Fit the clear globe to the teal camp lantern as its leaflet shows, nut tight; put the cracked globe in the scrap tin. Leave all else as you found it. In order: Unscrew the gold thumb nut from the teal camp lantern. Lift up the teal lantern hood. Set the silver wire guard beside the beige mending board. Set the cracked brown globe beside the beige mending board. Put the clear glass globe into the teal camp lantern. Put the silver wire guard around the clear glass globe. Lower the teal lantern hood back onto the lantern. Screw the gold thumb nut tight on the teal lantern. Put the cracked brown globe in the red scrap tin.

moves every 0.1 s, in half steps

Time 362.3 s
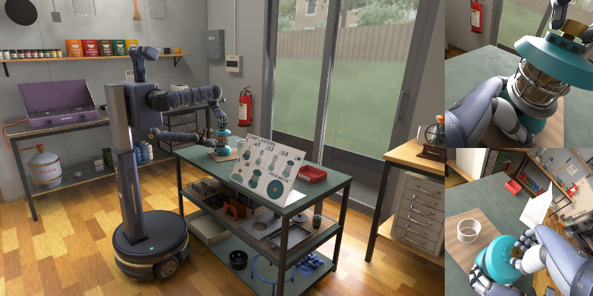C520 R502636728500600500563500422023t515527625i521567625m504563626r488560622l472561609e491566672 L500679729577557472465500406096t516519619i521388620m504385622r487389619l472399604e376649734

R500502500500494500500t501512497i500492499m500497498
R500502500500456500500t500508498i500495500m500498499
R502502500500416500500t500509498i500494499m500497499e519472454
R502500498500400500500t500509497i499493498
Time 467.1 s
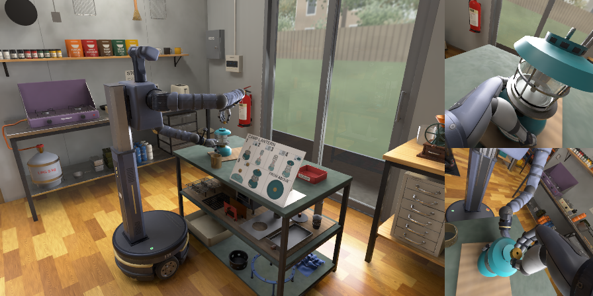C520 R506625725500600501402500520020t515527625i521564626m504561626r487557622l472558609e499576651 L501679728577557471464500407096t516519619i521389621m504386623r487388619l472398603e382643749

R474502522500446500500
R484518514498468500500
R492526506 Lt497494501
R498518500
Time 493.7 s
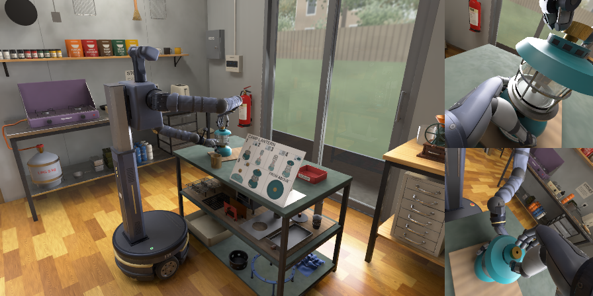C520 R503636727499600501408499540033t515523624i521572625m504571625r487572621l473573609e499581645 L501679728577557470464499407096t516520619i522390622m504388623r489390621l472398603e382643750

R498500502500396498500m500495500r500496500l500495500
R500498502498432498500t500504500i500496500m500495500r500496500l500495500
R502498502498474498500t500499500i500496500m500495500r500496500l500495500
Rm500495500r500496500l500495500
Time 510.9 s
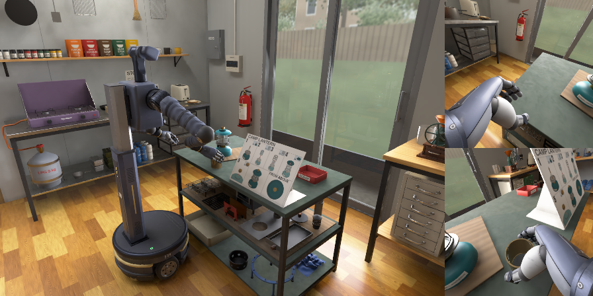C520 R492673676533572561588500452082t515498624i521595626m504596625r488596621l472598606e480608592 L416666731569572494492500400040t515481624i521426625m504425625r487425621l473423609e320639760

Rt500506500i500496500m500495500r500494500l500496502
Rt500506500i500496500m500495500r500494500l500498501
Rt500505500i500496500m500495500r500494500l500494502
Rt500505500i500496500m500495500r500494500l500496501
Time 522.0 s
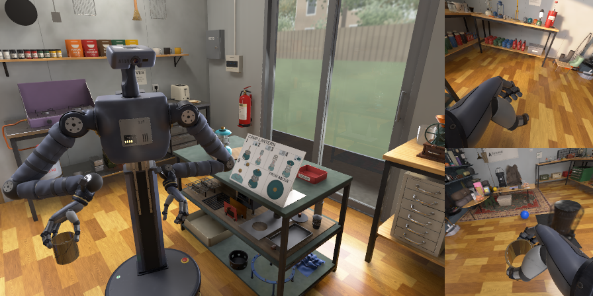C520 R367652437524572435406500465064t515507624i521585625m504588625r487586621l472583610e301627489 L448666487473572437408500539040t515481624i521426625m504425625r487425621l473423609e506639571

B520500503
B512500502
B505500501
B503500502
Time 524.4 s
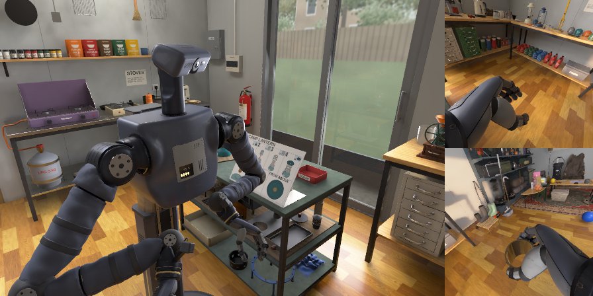C520 R482652347553572455435500424064t515507624i521585625m504588625r487586621l472583610e396627364 L529666430506572431400500490040t515481624i521426625m504425625r487425621l473423609e539639531

B573504552
B574504551
B574504551
B574504551
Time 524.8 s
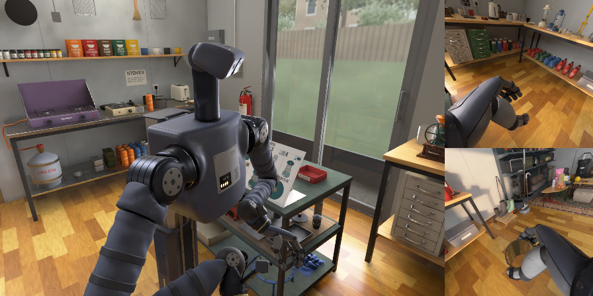C520 R527652333559572464448500415064t515507624i521585625m504588625r487586621l472583610e439627335 L560666422518572433403500474040t515481624i521426625m504425625r487425621l473423609e553639523

B573504550
R502498502 B573504550
B572504550
B571504549
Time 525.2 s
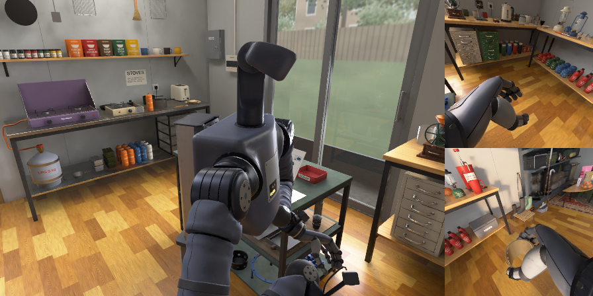C520 R573652325564572474462500407064t515507624i521585625m504588625r487586621l472583610e486628314 L590666419528572437409500459040t515481624i521426625m504425625r487425621l473423609e568639518

B569503547
B567503545
B565503545
B563503544
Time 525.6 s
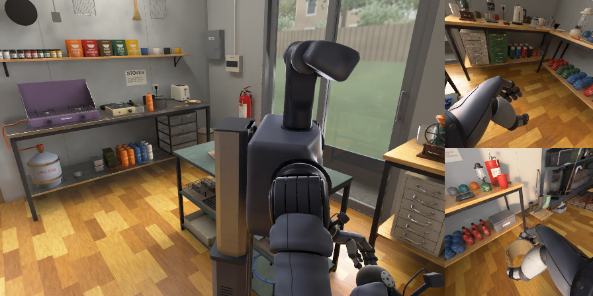C520 R615652325567572483476500403064t515507624i521585625m504588625r487586621l472583610e531628301 L619666420537572442416500446040t515481624i521426625m504425625r487425621l473423609e582639515

B560503541
B557503539
B554502536
B550502533
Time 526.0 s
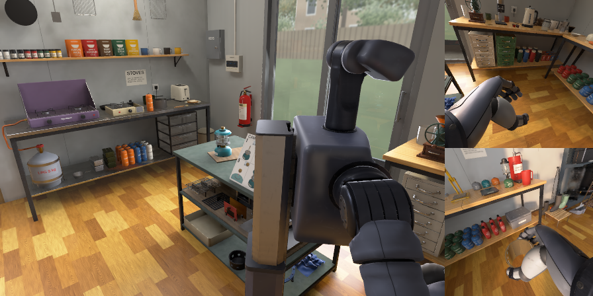C520 R650652330569572492488500401064t515507624i521585625m504588625r487586621l472583610e572628295 L643666425544572446423500436040t515481624i521426625m504425625r487425621l473423609e595639514

B547502531
R496498500 B543502528
B539501524
B535501521
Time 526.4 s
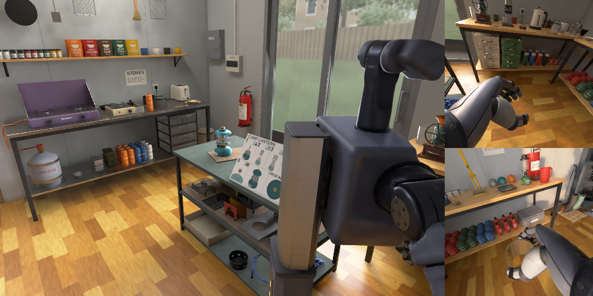C520 R676652336569572498498500400064t515507624i521585625m504588625r487586621l472583610e602627294 L660666430549572451429500430040t515481624i521426625m504425625r487425621l473423609e604639515

B531501519
B526501515
B521500511
B517500508
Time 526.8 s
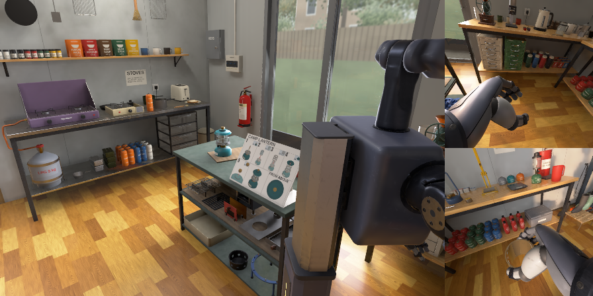C520 R691652341569572502503500400064t515507624i521585625m504588625r487586621l472583610e621627295 L670666434551572453433500426040t515481624i521426625m504425625r487425621l473423609e610639515

B512500508
B507500506
hold
B501500505
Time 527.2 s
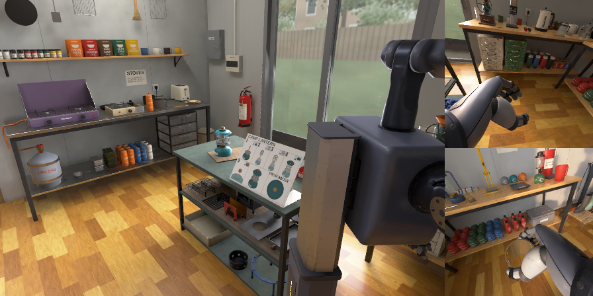C520 R694652342569572502504500400064t515507624i521585625m504588625r487586621l472583610e626627296 L672666435551572454433500425040t515481624i521426625m504425625r487425621l473423609e613639515

B502500510
B503500516
B504500521
B505500527
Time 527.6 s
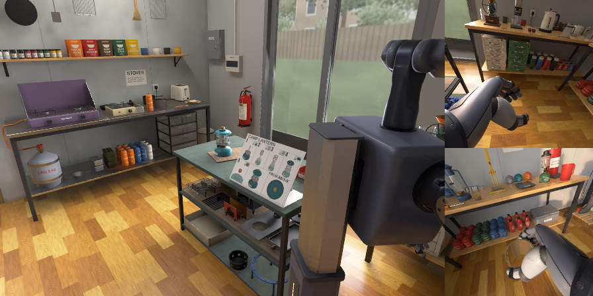C520 R699652347569572506509500400064t515507624i521585625m504588625r487586621l472583610e632627297 L672666439554572457437500422040t515481624i521426625m504425625r487425621l473423609e609639516

R500500500 B506500532
B507500536
B508501541
B509501546
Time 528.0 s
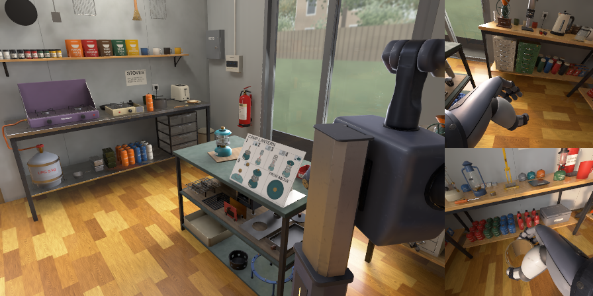C520 R709652360568572514521500402064t515507624i521585625m504588625r487586621l472583610e648627302 L672666448559572463447500415040t515481624i521426625m504425625r487425621l473423609e601639517

B510501551
R500498502 B511501555
B512501559
R500500502 B512501563
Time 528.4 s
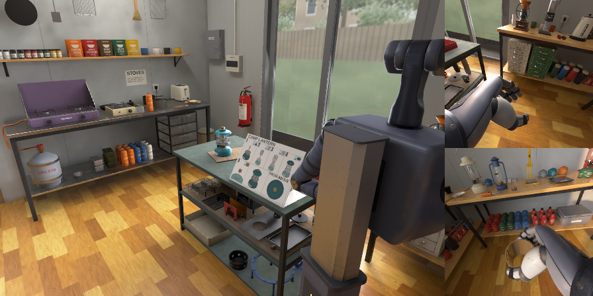C520 R720652378565572524535500406064t515507624i521585625m504588625r487586621l472583610e671628313 L670666459564572473461500408040t515481624i521426625m504425625r487425621l473423609e588639517

B513501567
B514501570
B514501573
B514501576
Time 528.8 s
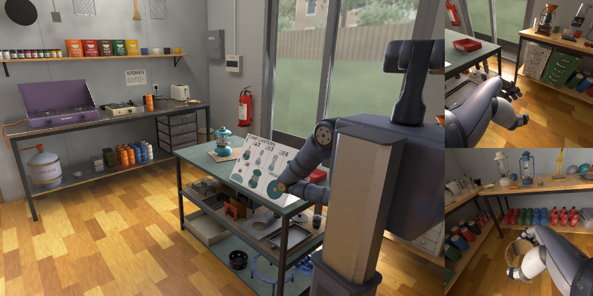C520 R732652410557572540557500418064t515507624i521585625m504588625r487586621l472583610e696628332 L663666476568572489484500401040t515481624i521426625m504425625r487425621l473423609e571639513

B515502579
L498500502 B516502580
B516502581
B516502581
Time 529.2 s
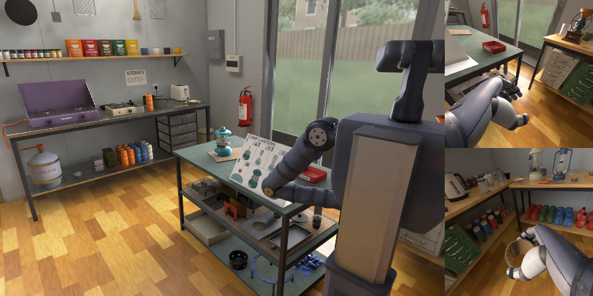C520 R735652445545572553576500435064t515507624i521585625m504588625r487586621l472583610e720628360 L651666492569572506510500400040t515481624i521426625m504425625r487425621l473423609e554639505

B516502583
B516502583
B516502583
B516502583
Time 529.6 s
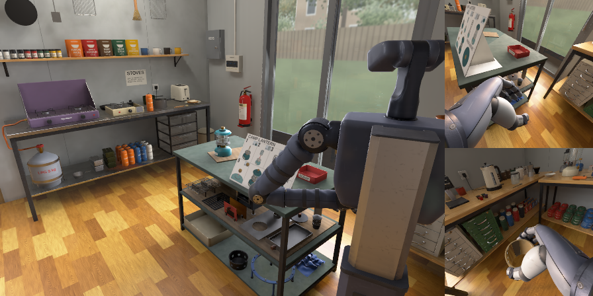C520 R729652480530572562590500456064t515507624i521585625m504588625r487586621l472583610e736628394 L636666504565572524535500406040t515481624i521426625m504425625r487425621l473423609e539639492

B516502582
B516502581
B515502579
B515502577
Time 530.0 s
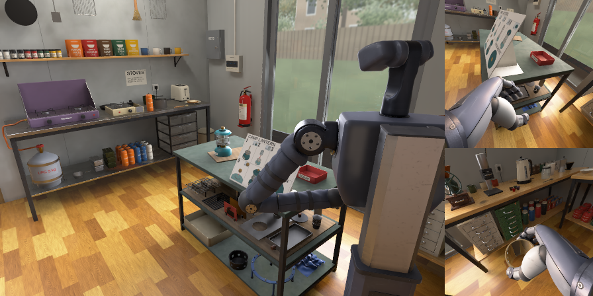C520 R715652512514572568598500480064t515507624i521585625m504588625r487586621l472583610e743628431 L619666512557572539557500418040t515481624i521426625m504425625r487425621l473423609e528639476

B514502574
B513502571
B513502569
B513502566
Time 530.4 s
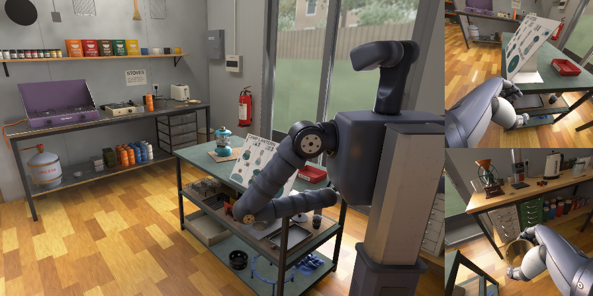C520 R696652536499572569600500502064t515507624i521585625m504588625r487586621l472583610e742628464 L603666516547572551574500432040t515481624i521426625m504425625r487425621l473423609e521639459

B512502561
B510502557
B509502553
B509502549
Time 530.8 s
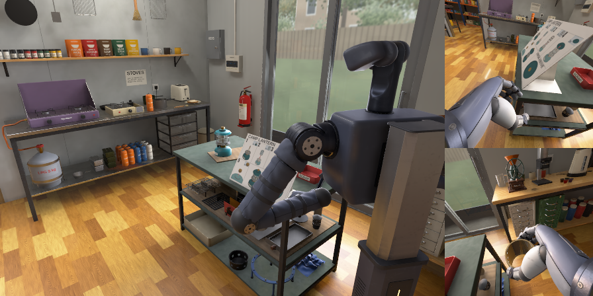C520 R680652551488572568598500517064t515507624i521585625m504588625r487586621l472583610e735628490 L591666516539572557583500445040t515481624i521426625m504425625r487425621l473423609e519639446

B508502544
L502500500 B507502538
L502500500 B506502533
R502498498 B505502528
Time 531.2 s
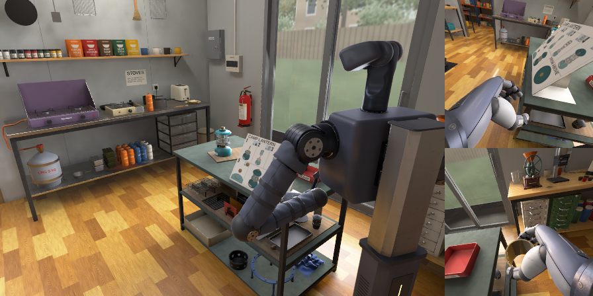C520 R665652561479572566595500530064t515507624i521585625m504588625r487586621l472583610e728628506 L581666515531572562590500456040t515481624i521426625m504425625r487425621l473423609e519639436

B504502523
B502502518
R502500500 B501502512
L502498500 B500502507
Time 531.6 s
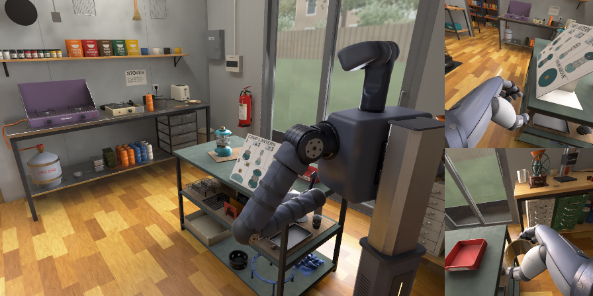C520 R660652564476572565594500534064t515507624i521585625m504588625r487586621l472583610e725627513 L578666514528572563592500460040t515481624i521426625m504425625r487425621l473423609e520639432

hold
hold
R496498514500498500500e494508496 B500500500
R487498530500496500500e486516492
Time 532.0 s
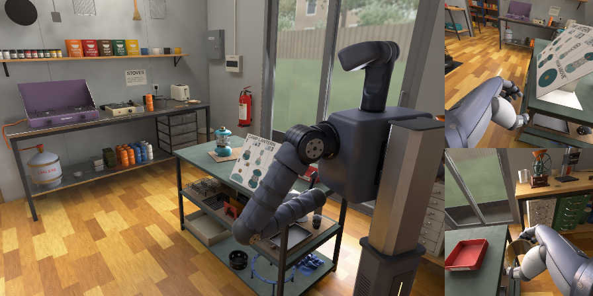C520 R659652566476572565594500535064t515507624i521585625m504588625r487586621l472583610e724628513 L578666514528572563592500460040t515481624i521426625m504425625r487425621l473423609e520639432

R477500556500494500500e472528491
R471498577500492500500e460534495
R466498589500490500500e460524517
R464498595500488500500
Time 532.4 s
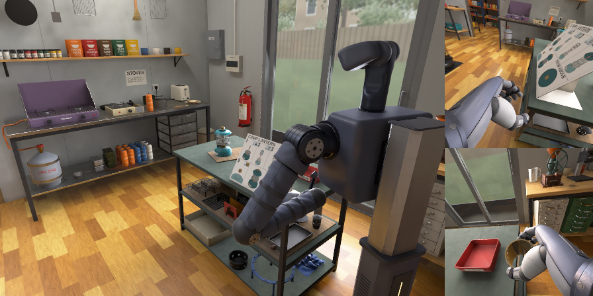C520 R652652583471572563591500541064t515507624i521585625m504588625r487586621l472583610e717634513 L578666514528572563592500460040t515481624i521426625m504425625r487425621l473423609e520639432

R464496599500488500500
R464496599500488500500e463496551
R462496597500488502500e463492553
R462496597500488502500e461490551
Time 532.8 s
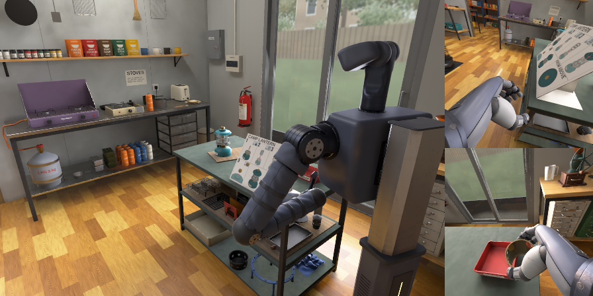C520 R644651604466572560587501549064t515507624i521585625m504588625r487586621l472583610e708633524 L578666514528572563592500460040t515481624i521426625m504425625r487425621l473423609e520639432

R462496597500488500500e457488549
R462498597502488500500e455486547
R464506591502488500500e457486543
R471516577500490500500e461488535
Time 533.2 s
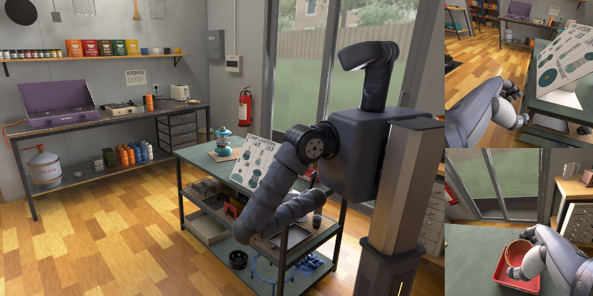C520 R636653625461572557582500557064t515507624i521585625m504588625r487586621l472583610e698631534 L578666514528572563592500460040t515481624i521426625m504425625r487425621l473423609e520639432

R483524548
R494526518
R498516502
hold
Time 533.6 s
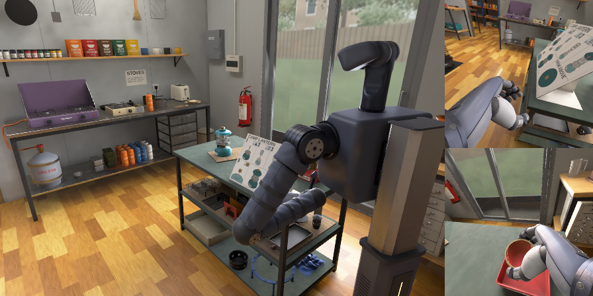C520 R634657629460572556582501558064t515507624i521585625m504588625r487586621l472583610e694631536 L578666514528572563592500460040t515481624i521426625m504425625r487425621l473423609e520639432

hold
hold
R500508500
R500520500t499512499
R498538500498498498500
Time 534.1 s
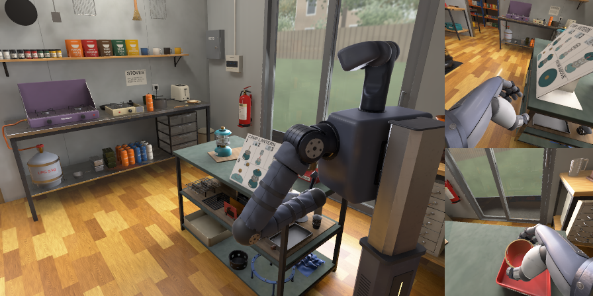C520 R634659629460572556582501558064t515507624i521585625m504588625r487586621l472583610e694631536 L578666514528572563592500460040t515481624i521426625m504425625r487425621l473423609e520639432

R498550500
R498548500500500498500
R498540500
R500528498e496502500
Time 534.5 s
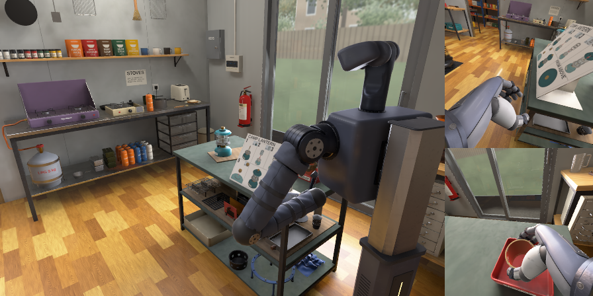C520 R634669629460573555581500558064t514507624i521585625m504588625r487586621l472583610e692634534 L578666514528572563592500460040t515481624i521426625m504425625r487425621l473423609e520639432

R502520498
R502508500
R500504500498500500500t501509500i500495500m500497499
Rt500503500i500498500m500499500r500499500
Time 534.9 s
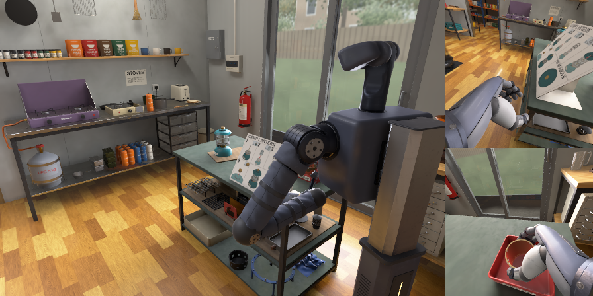C520 R634672629461573555581500558064t514507624i521585625m504588625r487586621l472583610e692634534 L578666514528572563592500460040t515481624i521426625m504425625r487425621l473423609e520639432

Rt500499500i500501500m500501500r500501500l500501500
Rt500498500i500502500m500502500r500503500l500502500
Rt500497500i500504500m500504500r500504500l500503500
Rt500496500i500504500m500505500r500505500l501502500
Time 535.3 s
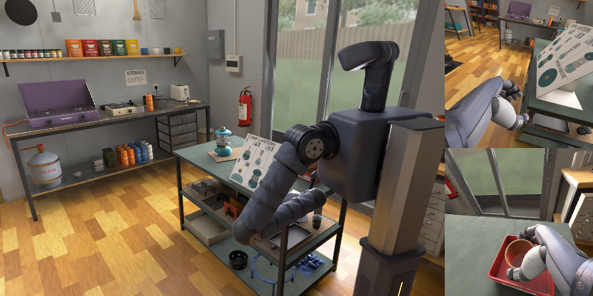C520 R634672629461574555581500558070t515504624i521588625m504591625r487590621l472586610e692634534 L578666514528572563592500460040t515481624i521426625m504425625r487425621l473423609e520639432

Rt500489500i500512500m500511500r500510500l500513496
Rt500491500i500510500m500507500
Rm500504500
Rt500499500
hold
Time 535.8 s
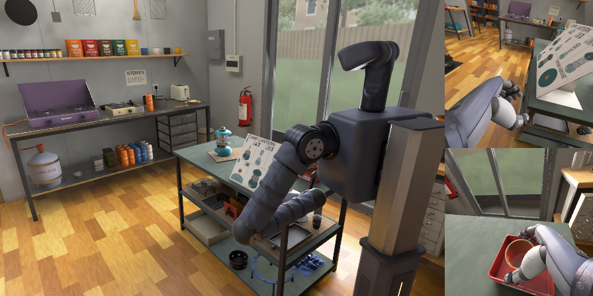C520 R634672629461574555581500558088t514495624i521598625m504599625r487599622l472598606e692634534 L578666514528572563592500460040t515481624i521426625m504425625r487425621l473423609e520639432

hold
Rl500501500
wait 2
R502486496
R506468492
R510444484
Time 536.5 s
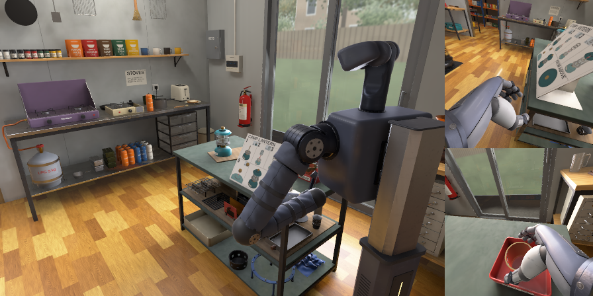C520 R635667628461574555582500558088t514495624i521598625m504599625r487599622l472597606e693633534 L578666514528572563592500460040t515481624i521426625m504425625r487425621l473423609e520639432

R512422474
R513410462e536482503
R511412454e534482503
R509414452e526484502
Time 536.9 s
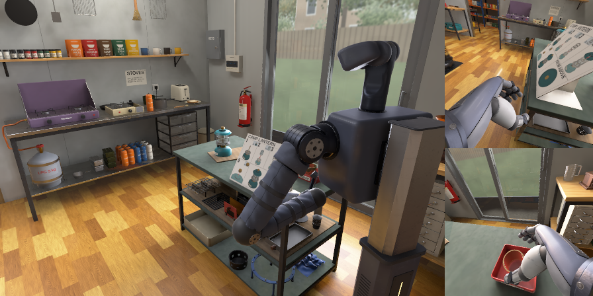C520 R637648619461574555582500558088t514495624i521598625m504599625r487599621l473597606e700630534 L578666514528572563592500460040t515481624i521426625m504425625r487425621l473423609e520639432

R507422452e520488504
R503442464e512490504
R502464478
R502484490
